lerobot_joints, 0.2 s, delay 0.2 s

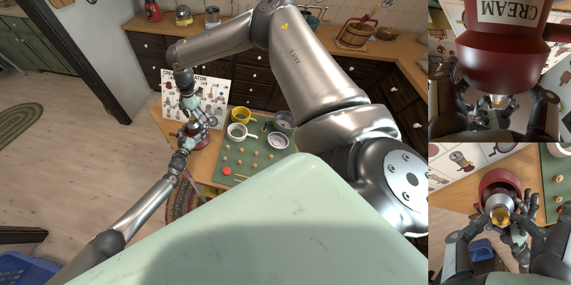R joints 106 21 -126 81 -62 19 -59, 609 -175 193, 0 0 -100, -88 -48 0, 39, tips 0 -29 144, 23 102 129, 0 27 147, -23 98 134. L joints 25 9 -70 72 22 5 -59, 602 -171 125, 73 -68 0, 68 73 -1, 62, tips 0 42 145, 23 -77 145, 0 -37 146, -23 -77 145. Torso joints 827. Base. Head -29 57. Camera 116 -34 740, 47 -26 -84, -48 -88 0
{"right_j1.pos": 105.9, "right_j2.pos": 21.1, "right_j3.pos": -126.4, "right_j4.pos": 80.8, "right_j5.pos": -62.1, "right_j6.pos": 19.2, "right_j7.pos": -59.3, "right_grip.pos": 31, "right_thumb_x.pos": 0.0, "right_thumb_y.pos": -29.2, "right_thumb_z.pos": 144.4, "right_index_x.pos": 23.0, "right_index_y.pos": 102.2, "right_index_z.pos": 129.4, "right_middle_x.pos": 0.0, "right_middle_y.pos": 27.3, "right_middle_z.pos": 146.5, "right_ring_x.pos": -23.0, "right_ring_y.pos": 97.5, "right_ring_z.pos": 133.6, "left_j1.pos": 24.9, "left_j2.pos": 9.0, "left_j3.pos": -70.0, "left_j4.pos": 72.3, "left_j5.pos": 22.2, "left_j6.pos": 5.4, "left_j7.pos": -58.9, "left_grip.pos": 49, "left_thumb_x.pos": 0.0, "left_thumb_y.pos": 42.4, "left_thumb_z.pos": 144.9, "left_index_x.pos": 23.0, "left_index_y.pos": -77.5, "left_index_z.pos": 145.0, "left_middle_x.pos": 0.0, "left_middle_y.pos": -37.2, "left_middle_z.pos": 146.2, "left_ring_x.pos": -23.0, "left_ring_y.pos": -77.5, "left_ring_z.pos": 145.0, "t1.pos": 827.2, "forward.pos": 0.0, "left.pos": 0.0, "turn_left.pos": 0.0, "pan.pos": -28.6, "tilt.pos": 57.3}

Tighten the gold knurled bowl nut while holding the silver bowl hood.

{"right_j1.pos": 106.1, "right_j2.pos": 21.2, "right_j3.pos": -126.7, "right_j4.pos": 80.9, "right_j5.pos": -61.7, "right_j6.pos": 19.4, "right_j7.pos": -105.3, "right_grip.pos": 31, "right_thumb_x.pos": 0.0, "right_thumb_y.pos": -28.8, "right_thumb_z.pos": 144.4, "right_index_x.pos": 23.0, "right_index_y.pos": 101.5, "right_index_z.pos": 130.1, "right_middle_x.pos": 0.0, "right_middle_y.pos": 28.2, "right_middle_z.pos": 146.4, "right_ring_x.pos": -23.0, "right_ring_y.pos": 102.1, "right_ring_z.pos": 128.9, "left_j1.pos": 24.9, "left_j2.pos": 8.9, "left_j3.pos": -70.0, "left_j4.pos": 72.1, "left_j5.pos": 22.2, "left_j6.pos": 5.4, "left_j7.pos": -58.9, "left_grip.pos": 38, "left_thumb_x.pos": 0.0, "left_thumb_y.pos": 16.2, "left_thumb_z.pos": 138.9, "left_index_x.pos": 23.0, "left_index_y.pos": -78.4, "left_index_z.pos": 144.8, "left_middle_x.pos": 0.0, "left_middle_y.pos": 2.0, "left_middle_z.pos": 133.3, "left_ring_x.pos": -23.0, "left_ring_y.pos": -78.4, "left_ring_z.pos": 144.8, "t1.pos": 826.7, "forward.pos": 0.0, "left.pos": 0.0, "turn_left.pos": 0.0, "pan.pos": -28.6, "tilt.pos": 57.3}
